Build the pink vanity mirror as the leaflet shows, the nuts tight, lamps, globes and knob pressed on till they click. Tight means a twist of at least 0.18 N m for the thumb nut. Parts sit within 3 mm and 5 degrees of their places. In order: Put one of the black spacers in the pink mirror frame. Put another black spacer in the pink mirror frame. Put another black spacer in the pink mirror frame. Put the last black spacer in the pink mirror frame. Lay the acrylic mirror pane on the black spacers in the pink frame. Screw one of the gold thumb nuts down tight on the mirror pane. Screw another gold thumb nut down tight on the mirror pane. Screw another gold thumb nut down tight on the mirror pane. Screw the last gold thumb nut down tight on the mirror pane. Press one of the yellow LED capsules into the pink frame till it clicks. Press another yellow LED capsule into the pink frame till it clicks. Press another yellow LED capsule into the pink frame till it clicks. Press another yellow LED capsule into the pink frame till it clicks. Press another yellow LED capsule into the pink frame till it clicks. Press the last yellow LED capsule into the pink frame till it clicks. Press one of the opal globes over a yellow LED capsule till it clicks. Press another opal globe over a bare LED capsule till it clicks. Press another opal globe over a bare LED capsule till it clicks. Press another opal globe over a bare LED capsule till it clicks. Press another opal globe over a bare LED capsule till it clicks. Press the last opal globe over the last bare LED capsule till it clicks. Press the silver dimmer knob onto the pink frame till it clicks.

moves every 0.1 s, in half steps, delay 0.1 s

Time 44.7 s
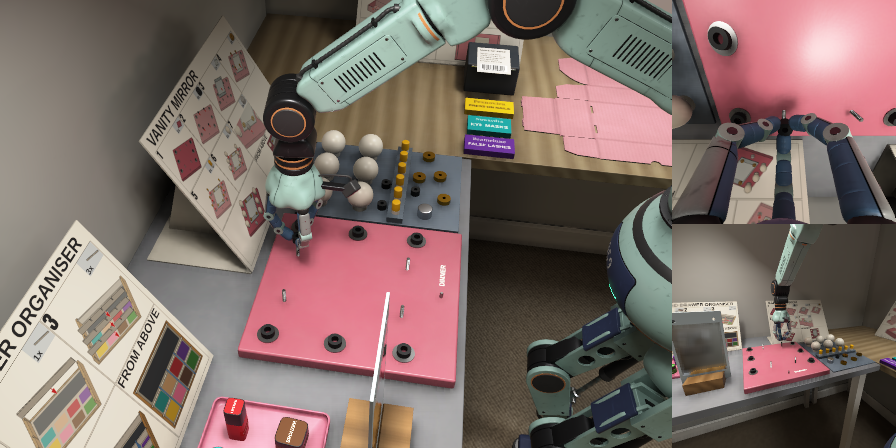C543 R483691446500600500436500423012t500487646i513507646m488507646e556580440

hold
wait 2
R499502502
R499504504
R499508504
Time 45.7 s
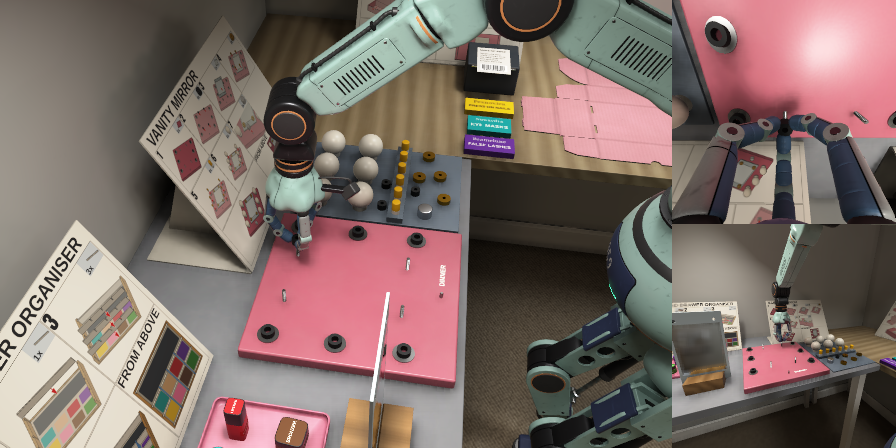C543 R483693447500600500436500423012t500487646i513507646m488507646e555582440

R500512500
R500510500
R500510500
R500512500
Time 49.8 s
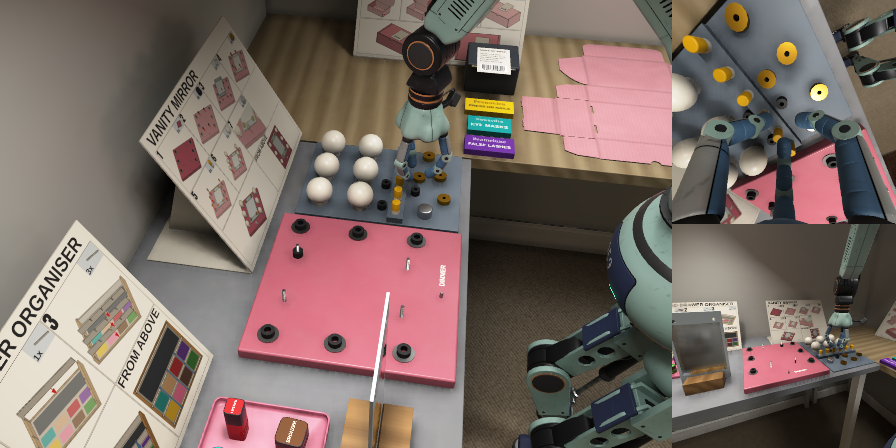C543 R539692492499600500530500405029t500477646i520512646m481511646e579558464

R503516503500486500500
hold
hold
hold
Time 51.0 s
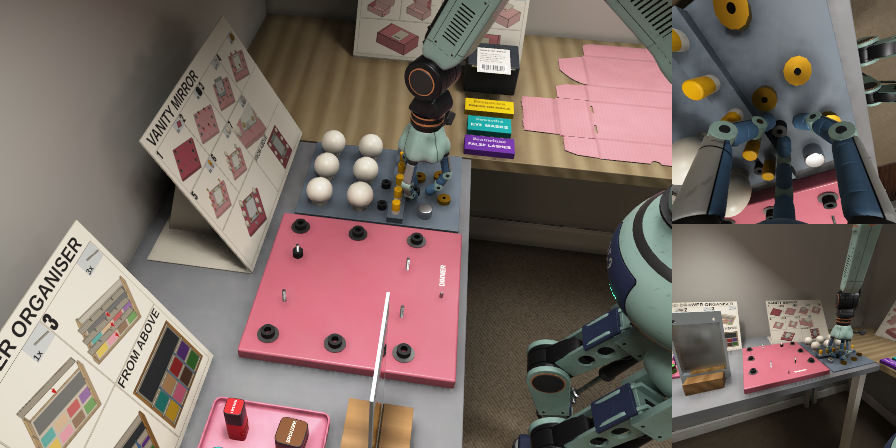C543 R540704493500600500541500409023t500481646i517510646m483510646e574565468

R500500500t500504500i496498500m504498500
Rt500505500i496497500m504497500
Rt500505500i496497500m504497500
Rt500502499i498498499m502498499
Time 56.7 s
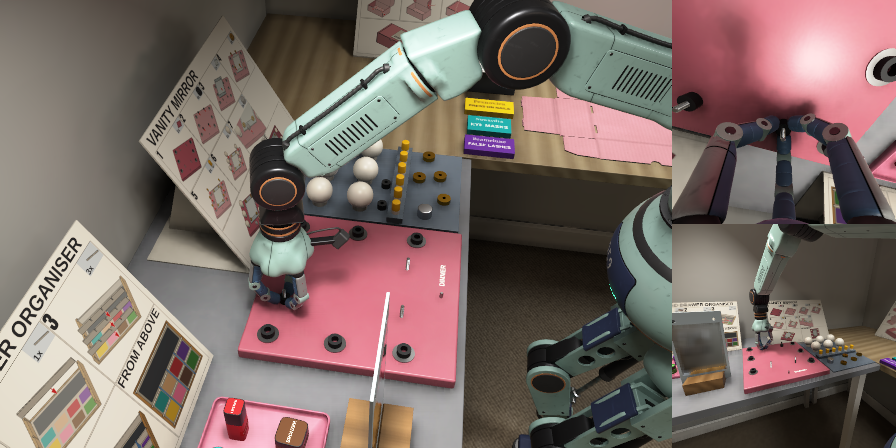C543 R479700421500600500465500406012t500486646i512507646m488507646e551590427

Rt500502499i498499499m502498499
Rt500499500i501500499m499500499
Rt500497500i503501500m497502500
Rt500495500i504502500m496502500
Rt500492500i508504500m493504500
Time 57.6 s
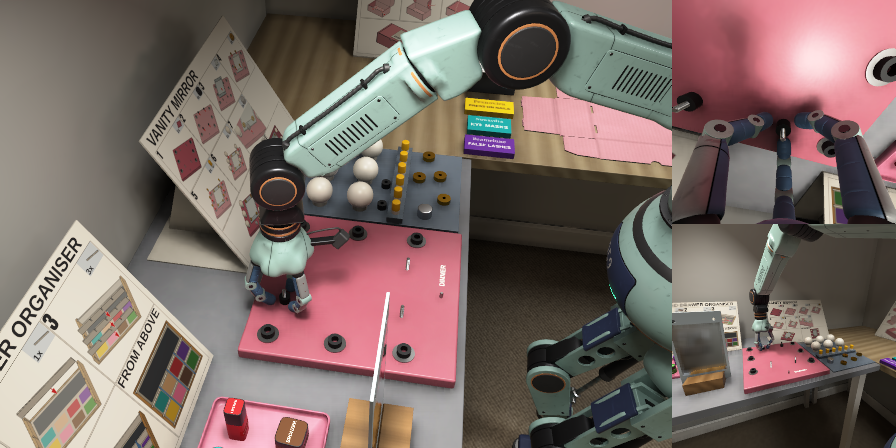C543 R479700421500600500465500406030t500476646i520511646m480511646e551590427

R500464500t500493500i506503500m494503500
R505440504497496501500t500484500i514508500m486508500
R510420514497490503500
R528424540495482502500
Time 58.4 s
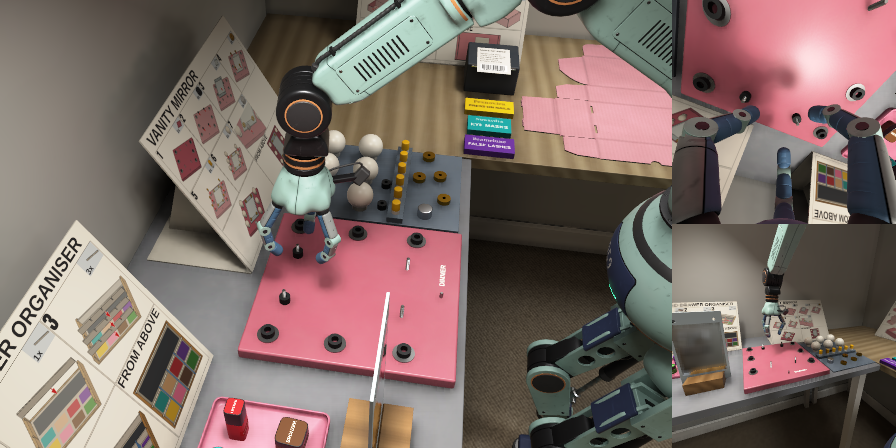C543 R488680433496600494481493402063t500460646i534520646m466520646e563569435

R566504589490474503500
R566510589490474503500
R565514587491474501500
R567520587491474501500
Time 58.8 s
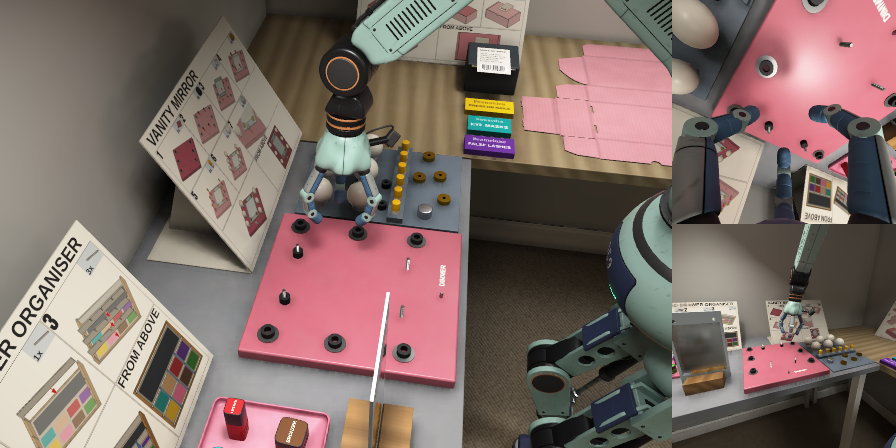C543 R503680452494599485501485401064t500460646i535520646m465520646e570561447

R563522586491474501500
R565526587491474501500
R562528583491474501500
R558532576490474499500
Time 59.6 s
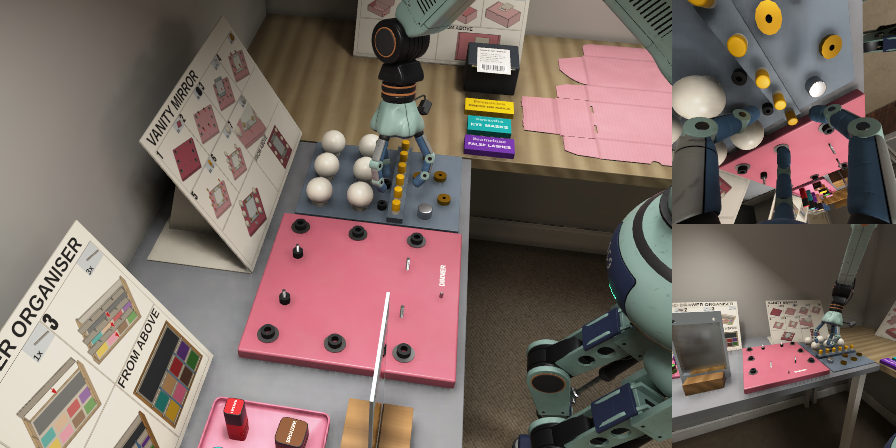C543 R527691484500595470536472411064t500460646i535520646m465520646e574566469

R503504503
hold
hold
R498514499
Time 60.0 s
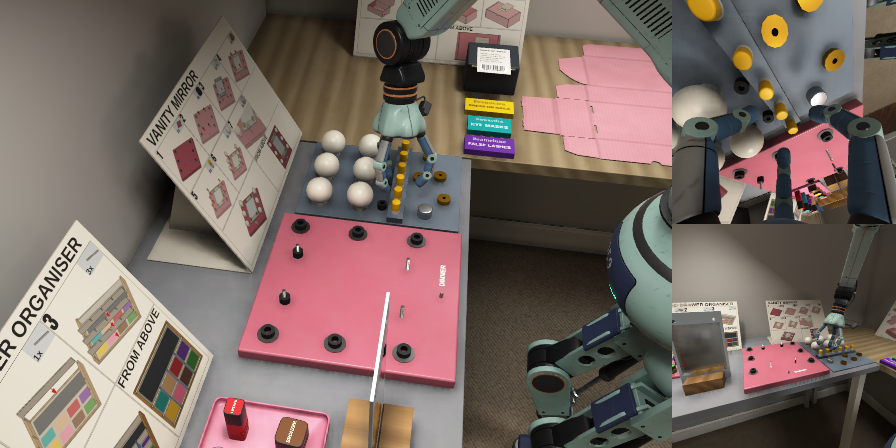C543 R528692486501595469539471413064t500460646i535520646m465520646e573568471

R498528499
R498534499
R500532500500498500500
R500526500
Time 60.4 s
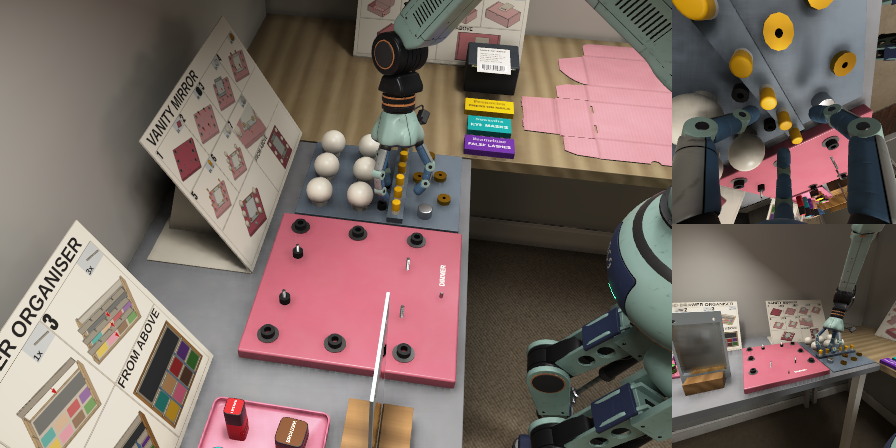C543 R528698485502595469539471413064t500460646i535520646m465520646e572571472

R499516502500500500500
R502508507
R504502514
R504500518
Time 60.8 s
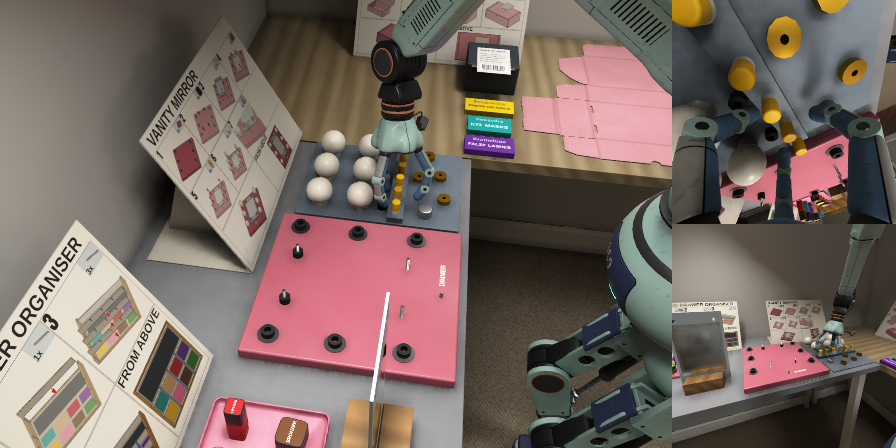C543 R528701486502595469539471413064t500460646i535520646m465520646e570574473

R504500518
R503500520
R501500520
R502500518
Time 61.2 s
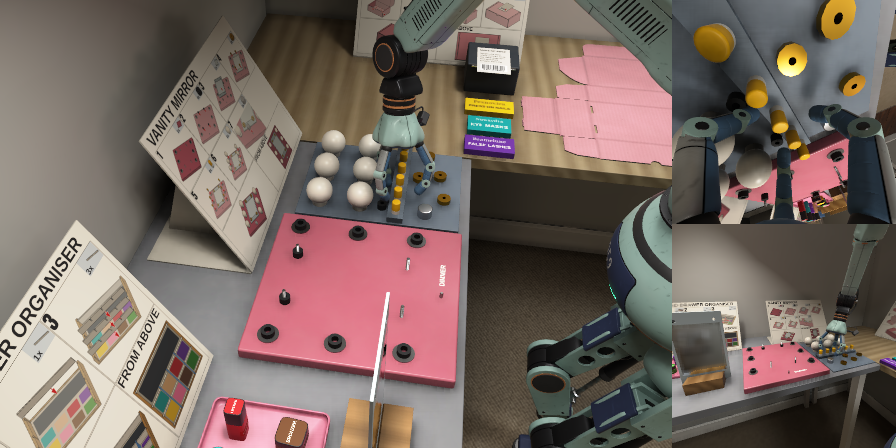C543 R529701491502595469539471413064t500460646i535520646m465520646e571575475

R504500518
R500500517
R495500515
R493500514
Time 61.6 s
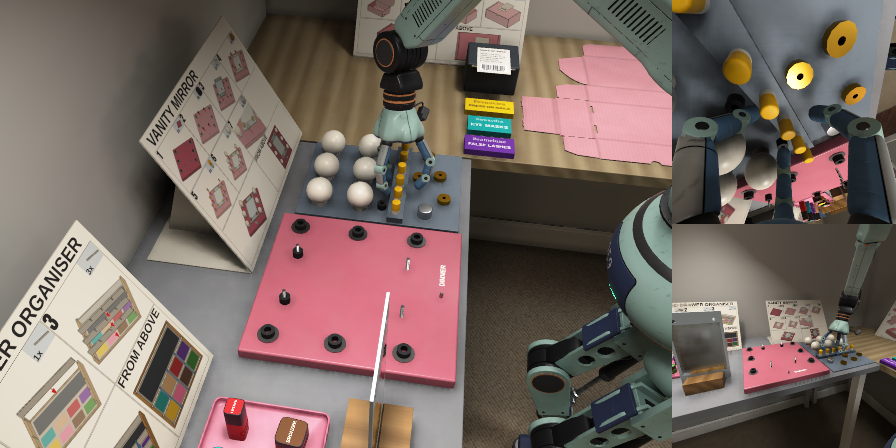C543 R529701495502595469539471413064t500460646i535520646m465520646e571576477

R494500517
R494500517
R495500515
R495500509
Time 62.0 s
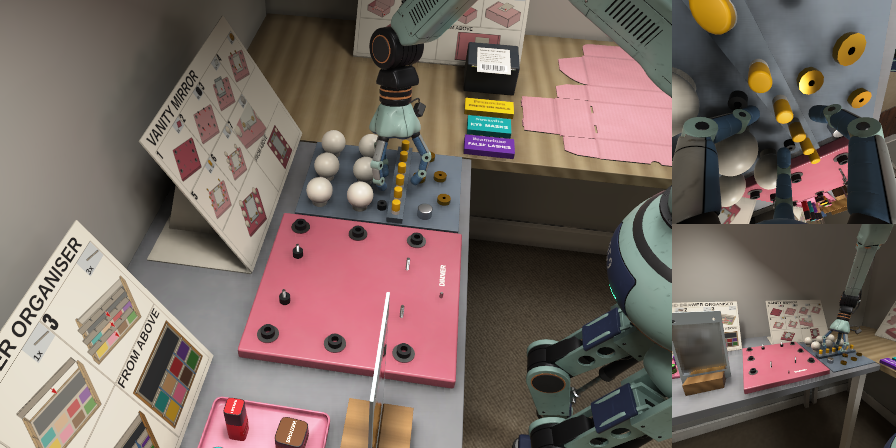C543 R528701498502595469539471413064t500460646i535520646m465520646e571577479

hold
R501496498
R501492496
hold
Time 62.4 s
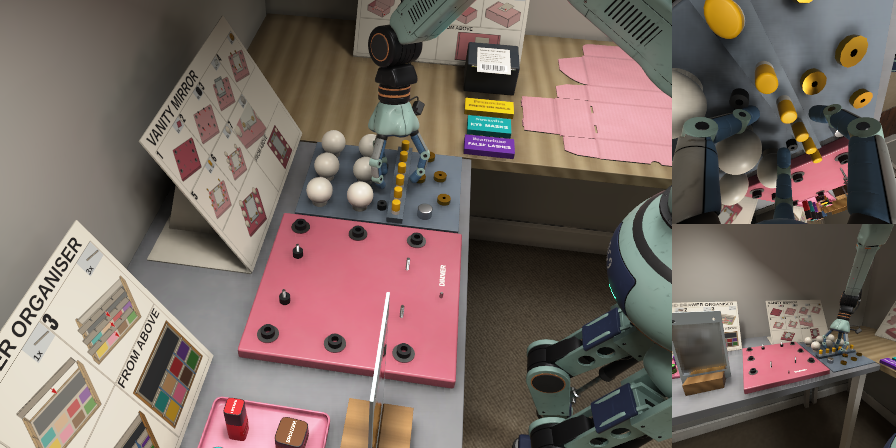C543 R527701499502595469539471413064t500460646i535520646m465520646e571578479

hold
hold
R500490500
R502478501
R501464504
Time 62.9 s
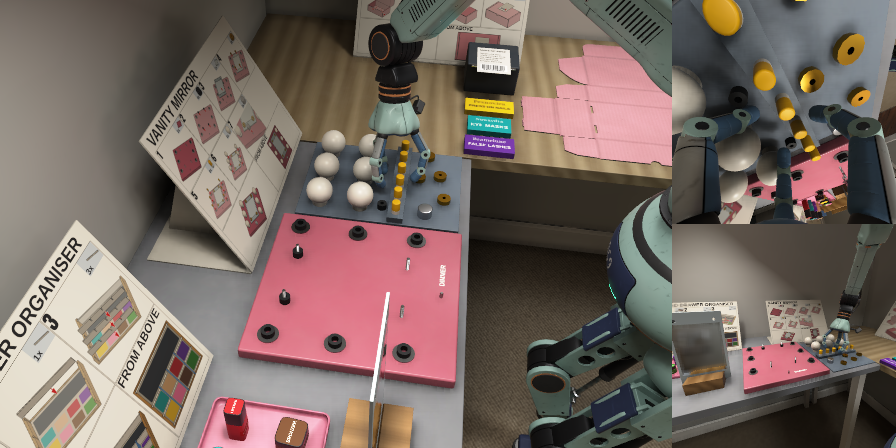C543 R528699498502595469539471413064t500460646i535520646m465520646e571577479

R497452509500502500500t500505500i495497500m505497500
R493448521504514499500t500511500i490494500m510494500
R489450530509530499500t500511500
R487458538513546498500t500511500i490494500m510494500
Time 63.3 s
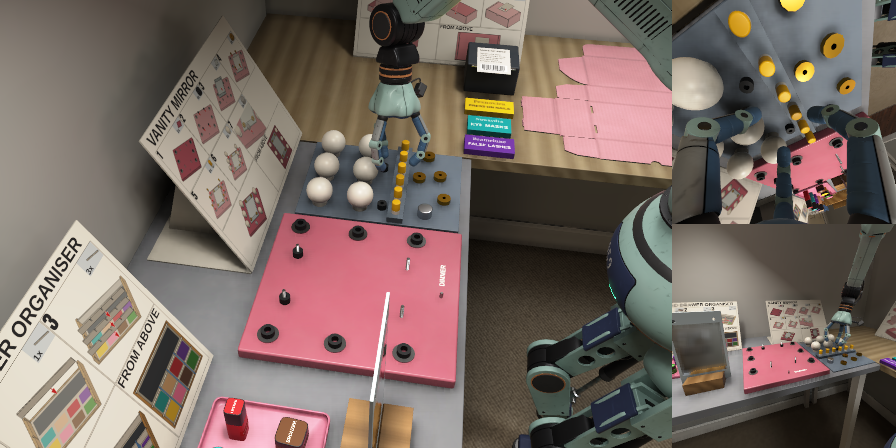C543 R527690501500596470535472411055t500465646i531518646m469518646e575571477

R485470541518558496500t500502500i499499500m501500500
R487504536521564495500t500504499i495497499m505497499
R488536528520566492500t500504500i497498500m504498500
R492550516519568490500t500504500m504498500
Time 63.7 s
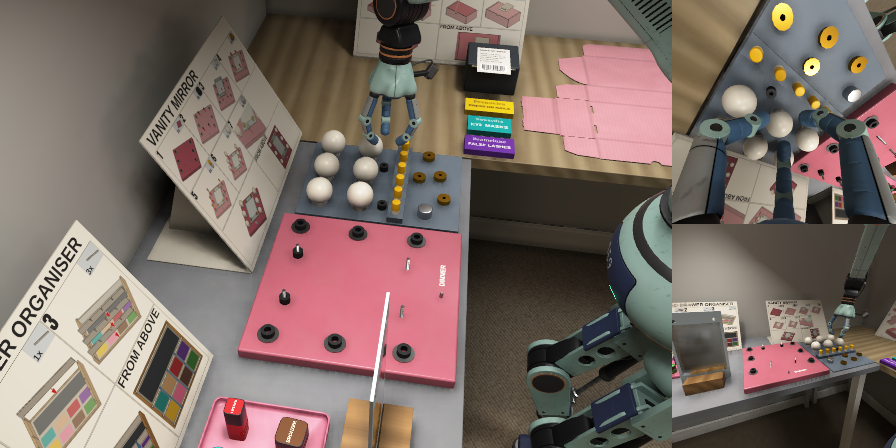C543 R524685509494598484496484401039t500473646i524514646m476514646e577567476

R494548506517564489500t500503501i497499501m503499501
R497536501514552490500t500501499i497499499m503498499
R498524499510538491500t500505498i493496497m507496497
R500510500506520496500t500500501i499499500m500499500
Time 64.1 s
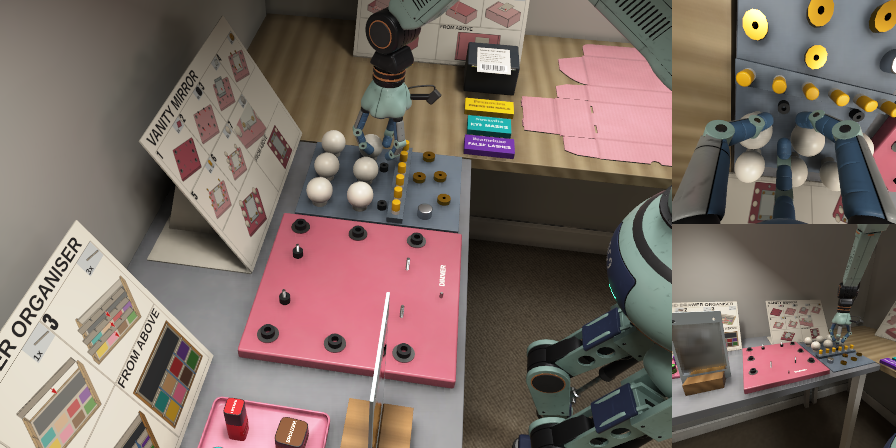C543 R523695512498600498451497413030t500478646i520512646m480512647e573571475

Rt500499501m499501501
Rm497502502
hold
R500504500
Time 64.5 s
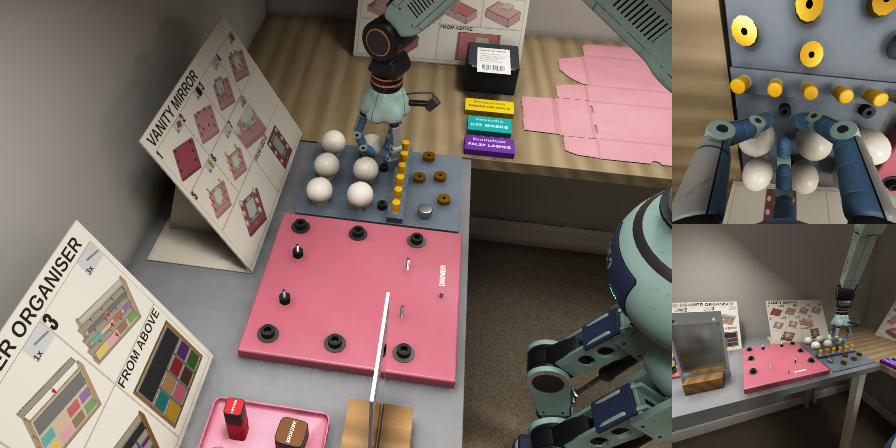C543 R523696512500600500444500417027t500478647i518511646m482511646e572572474

R500520500
R501536498
R500538500
R500526500t500505500i496498500m504497500
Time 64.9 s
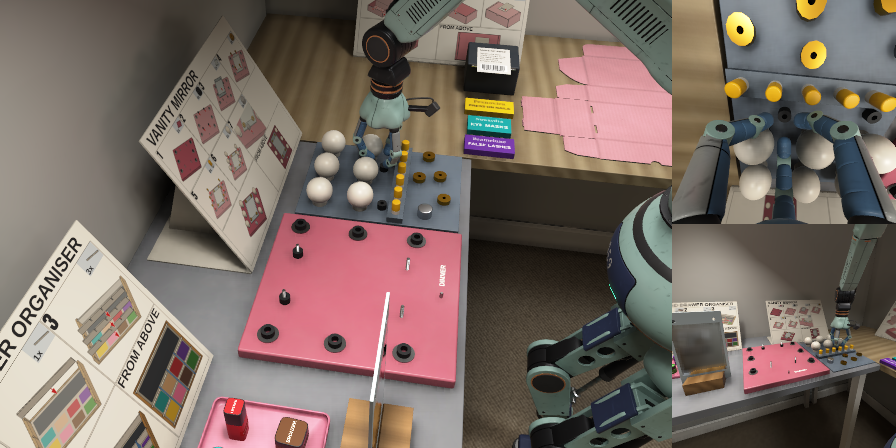C543 R523700512500600500444500417028t500477646i519511646m481511647e570575475

R503516499
Rt500505500m505497500
R500502500t500505500i496498500m505497500
Rt500505500i496498500m505498500
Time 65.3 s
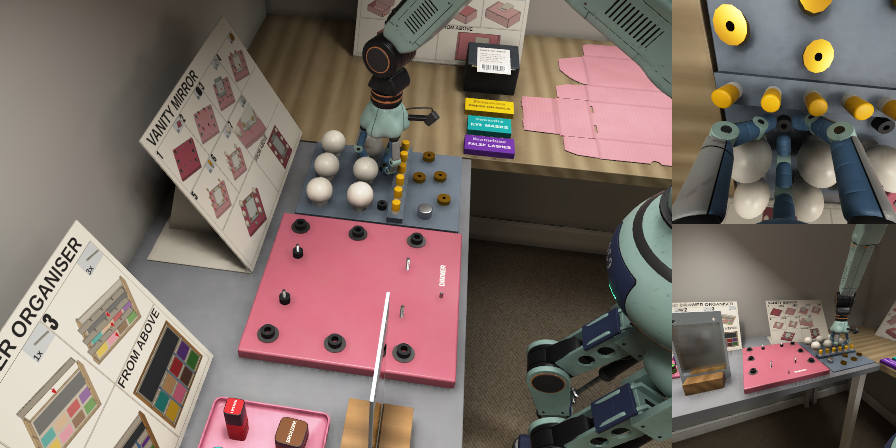C543 R523704512500600500444500417020t500482647i516509646m485509647e569577476

Rt500499500i501500500m505497500
Rm505497500
Rm505497499
Rm505497500
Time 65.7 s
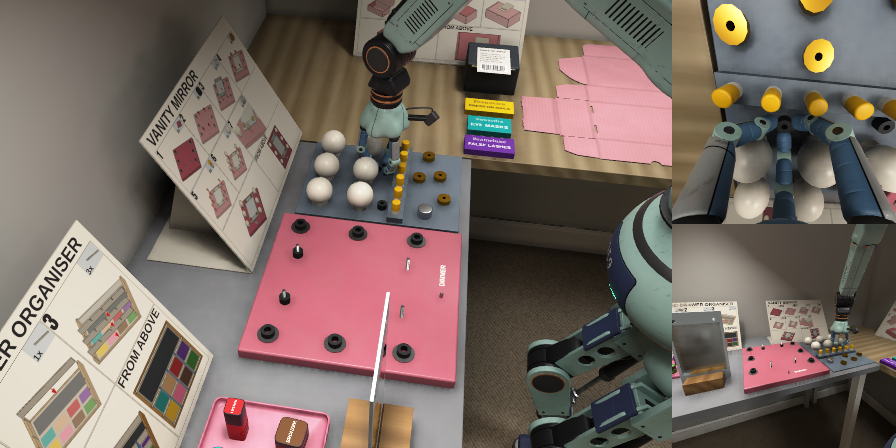C543 R523704512500600500444500417016t500482647i515510647m490506647e569577476

Rt500502499i498499499m502499498
Rt500506498i494496497m505497497
R502498501t500505498m504498497
R502484501
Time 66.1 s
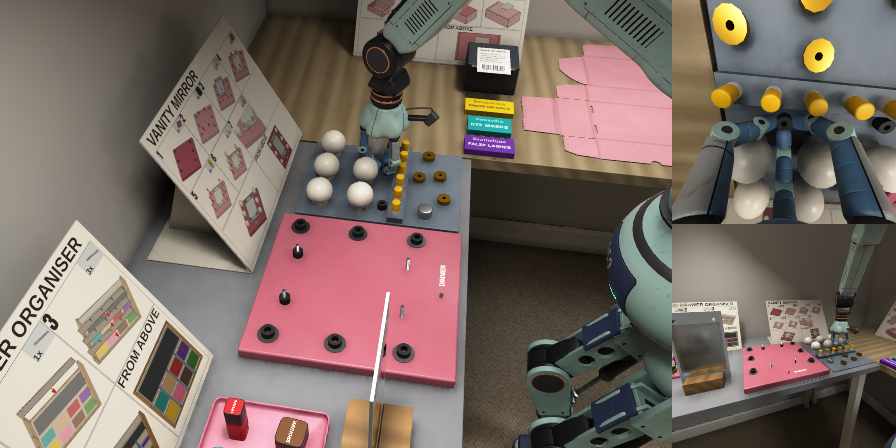C543 R523704512500600500444500417012t500483646i515509646m494503646e569577476

R500466500t500505498i494496497m505497497
R501442498500502500500i493495497
R501428492t500506498m505497497
R503430463i493495497m505497497
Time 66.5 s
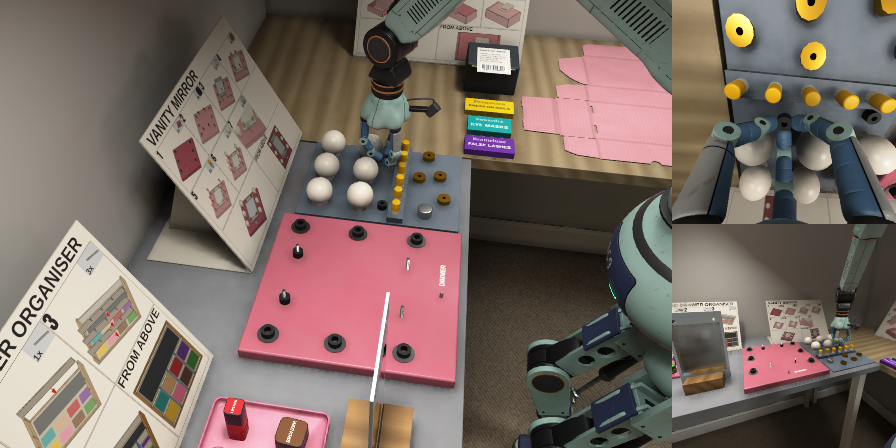C543 R523697512500600500443500418010t500484646i514509646m495503645e572572474

R505446432499502497500t500507497i492495496m506496496
R506464413i491494495m508496495
R504478404500502500500t500508496i490493495
R506488400
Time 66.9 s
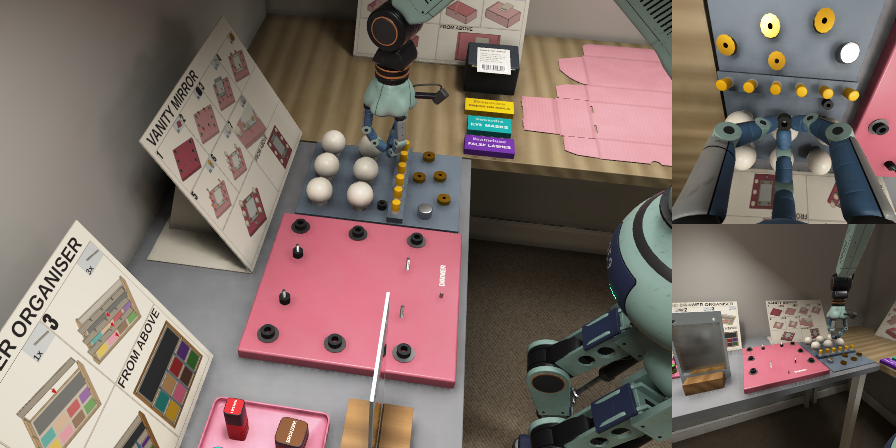C543 R524685499500600500442500418009t500484646i514509646m495503645e576562465

R507494403498502499500
R507500403
R506504400498502499500
R506506400
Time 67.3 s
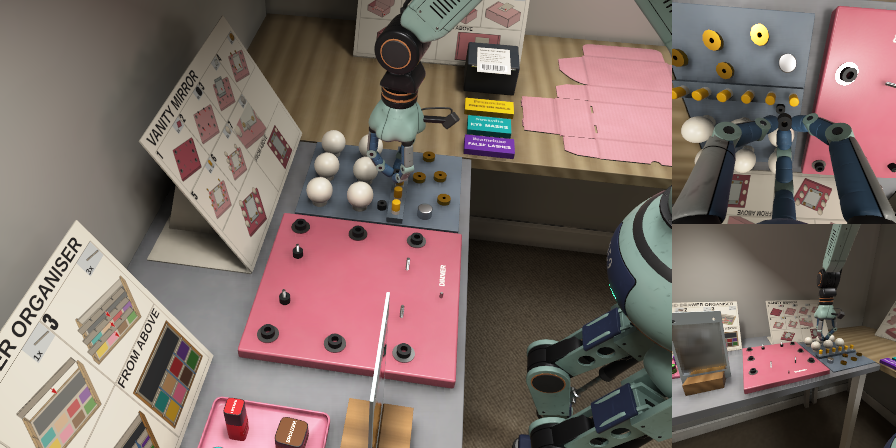C543 R526683478500600500441500419009t500485646i514509646m495503645e578555454

R507508403
R507512403497502501500
R507516403
R506518413500502500500
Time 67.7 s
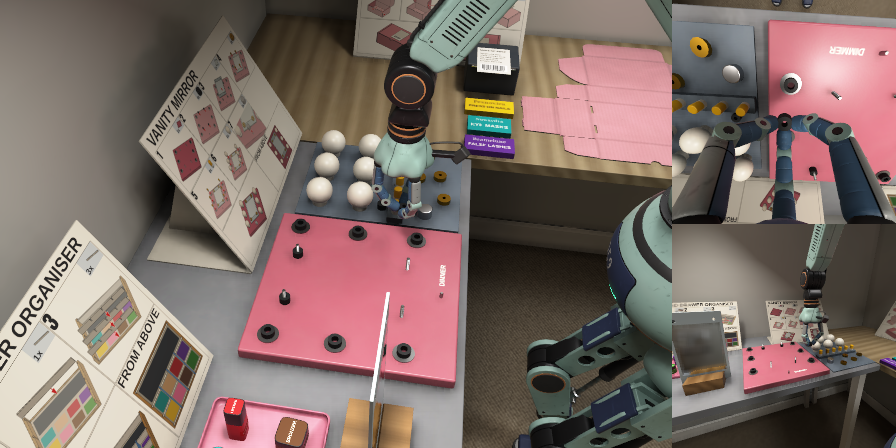C543 R527685456500600500440500420009t500485646i514509646m495503645e578553445

R505520425
R504520448498502499500
R502518471
R500510487
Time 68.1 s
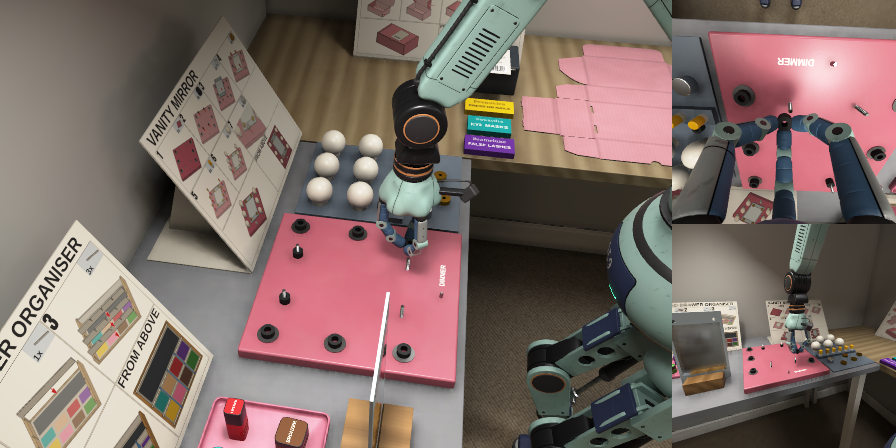C543 R528689440500600501439501421009t500485646i514509646m495503645e576554437

hold
hold
Ri491492494m507496496
hold
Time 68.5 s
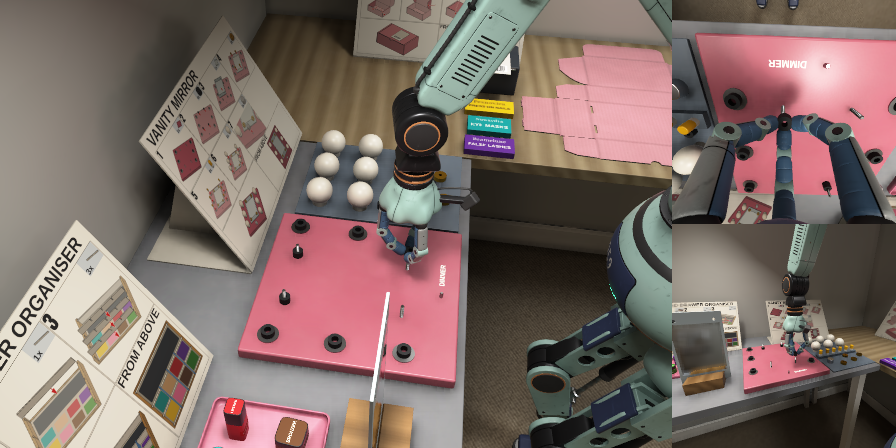C543 R528691438500600500439500421009t500485646i514509646m495503645e575555437

R499504502
R501506503
R501510503
R500510500
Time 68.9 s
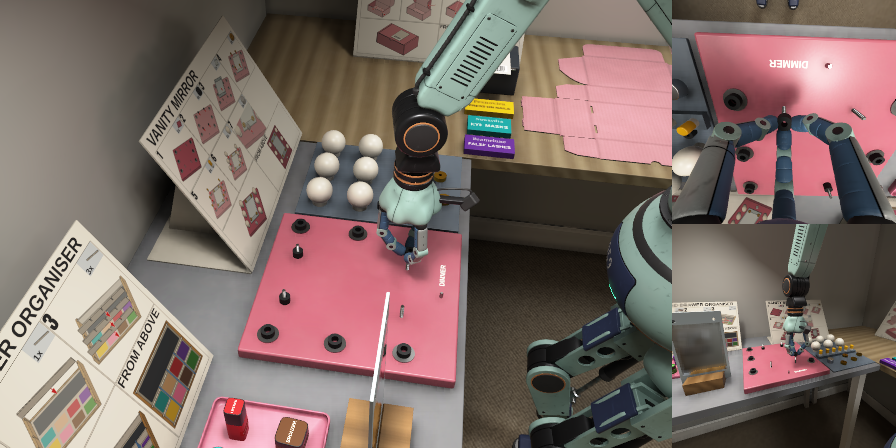C543 R528692439500600500439500421009t500484646i514509646m495503645e575555437

R500510500
R500510500
R500512500
R500512500
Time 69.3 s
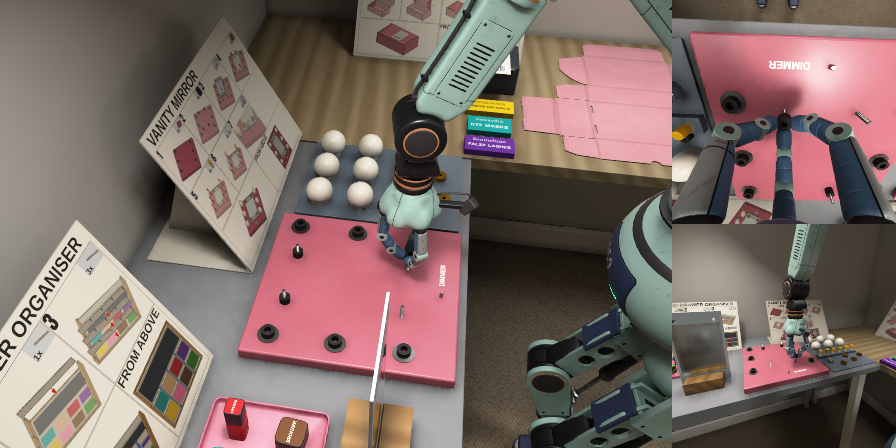C543 R528694439500600500439500421009t500484646i514509646m495503645e573557437

R500510500i491492495m506497497
R500510500
R500512500
R500512500
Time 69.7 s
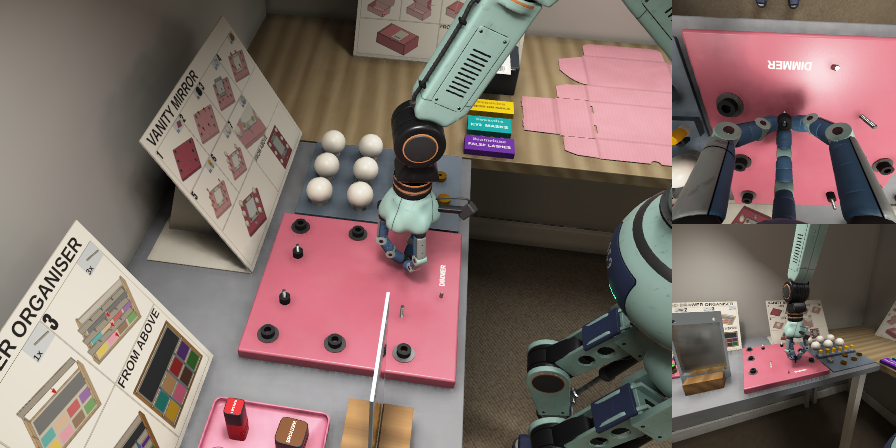C543 R528696439500600500439500421009t500485646i514509646m495503645e572558437

R500510500
R500510500
R500512500
R500510500
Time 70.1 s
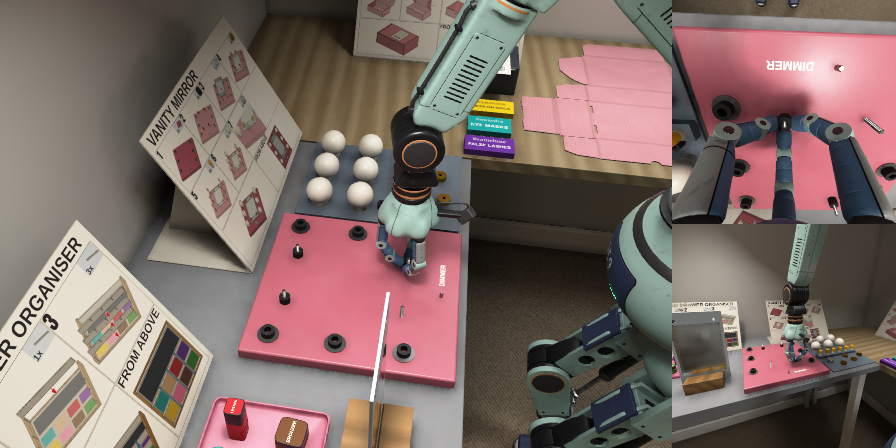C543 R528699439500600500439500421009t500485646i514509646m495503645e570560437

R500506500
hold
hold
Rt500506497i493494496m505497497
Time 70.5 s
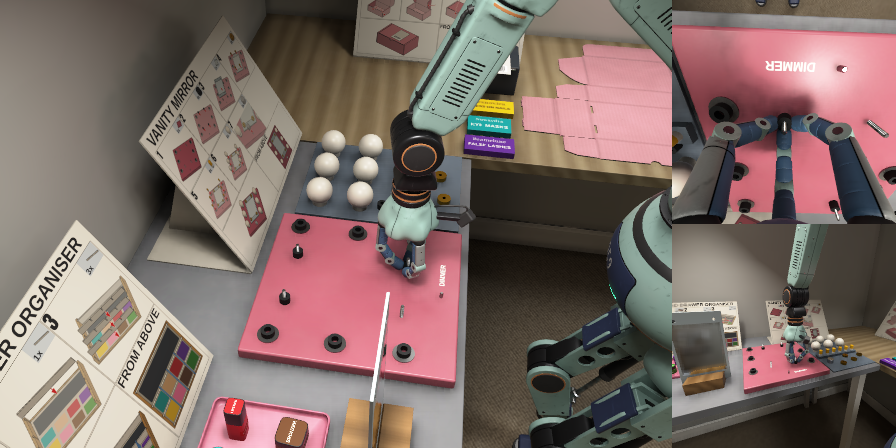C543 R528700439500600500439500421009t500485646i514509646m495503645e569561437

Rt500502499i498498499m502499499
Rt500499500i501501500m499501500
Rt500497500i503502500m497502500
Rt500495500i504502500m495503500
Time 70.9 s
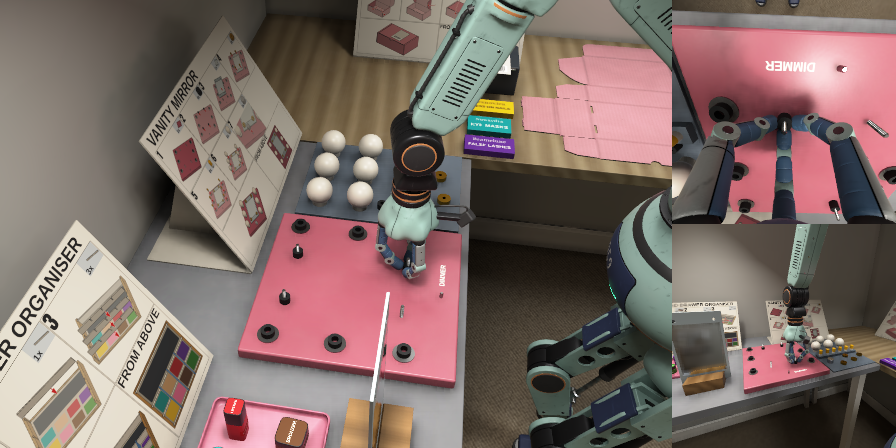C543 R528700439500600500439500421012t500483646i515510646m494504646e569561437

Rt500492500i507503500m486508500
Rt500495500i505502500m488507501
Ri502501500
R500498500
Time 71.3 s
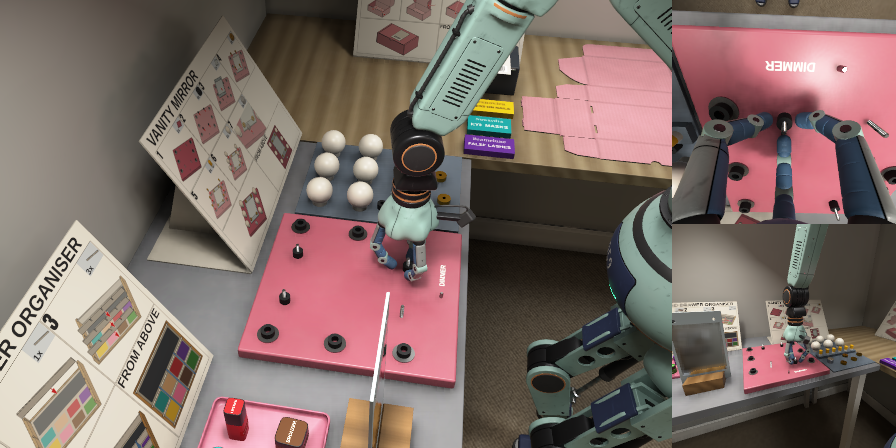C543 R528700439500600500439500421029t500476646i521512646m483510646e569561437

R500492500i499499501m498501501
R500482500t500493501i506503501m493504501
R502470501t500481500i516509500m483510500
R502460501t500470500i526515500m473515500
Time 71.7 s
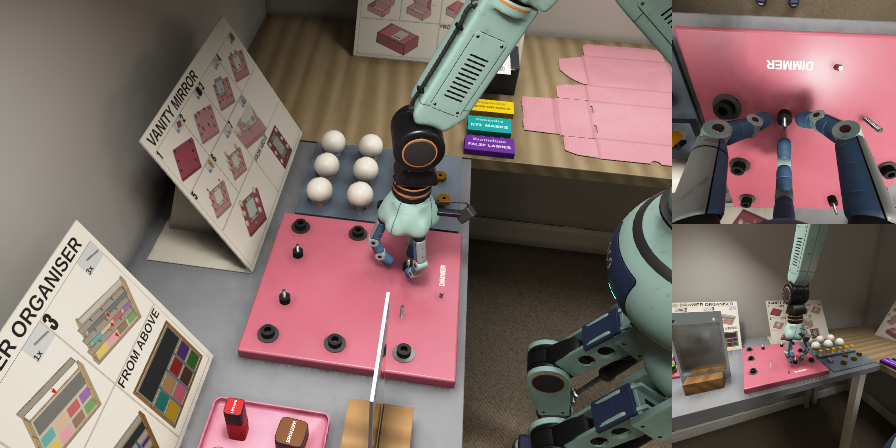C543 R528697439500600500439500421036t500473647i522513647m478513647e571559437

R495454509496498501500t500474500i524514500m476514500
R491458518491496501500i516509500
R486470533488494504500
R482482545485492505500
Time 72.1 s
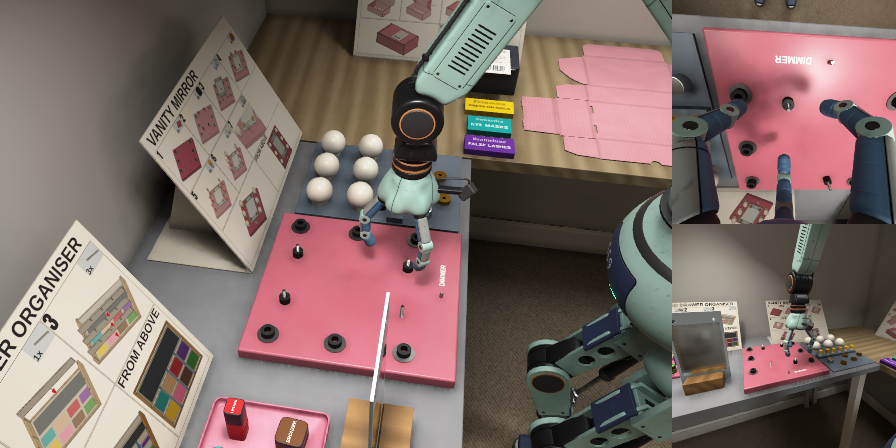C543 R527688441499600496440496420093t500445647i547527647m453527647e576554439

R480492550482490504500
R478496550482490504500
R477500551482490504500
R479502552482490504500
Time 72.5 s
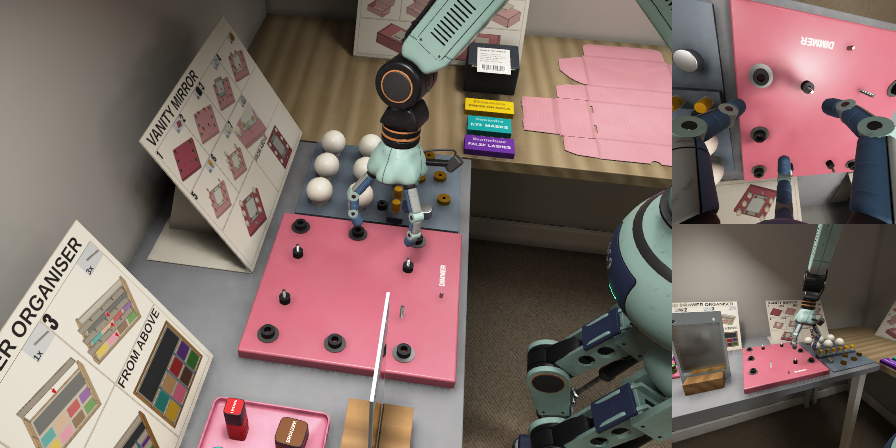C543 R522686452496598482447483417096t500444647i548528647m452528647e576555447

R480504550482492502500
R479508548482492502500
R480512544482490502500
R485514537484492503500
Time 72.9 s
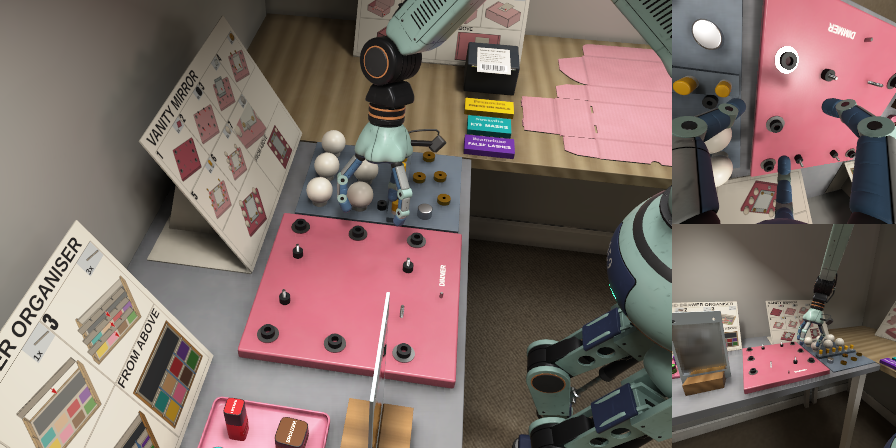C543 R518687462496595469453470417096t500444647i548528647m452528647e573561457

R491514524486494504500
R495512513489494502500
R499508504
hold
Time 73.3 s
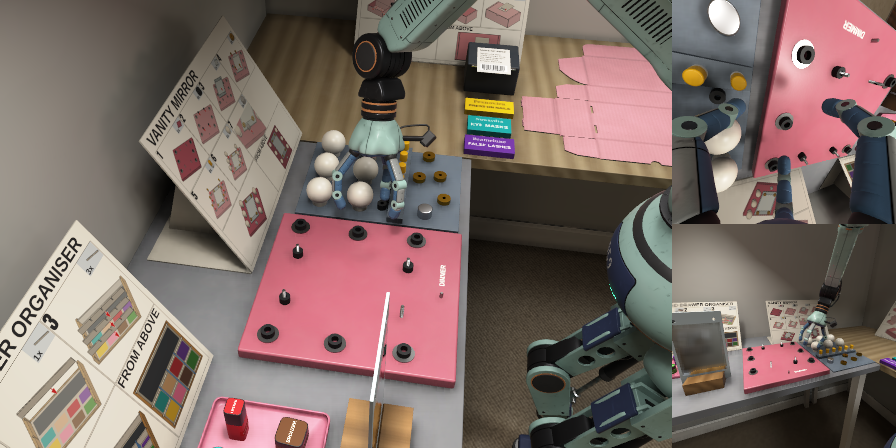C543 R516690467496591459458462418096t500444647i548528647m452528647e570568463

hold
R500500500
R500502500
R498516499
R496530499
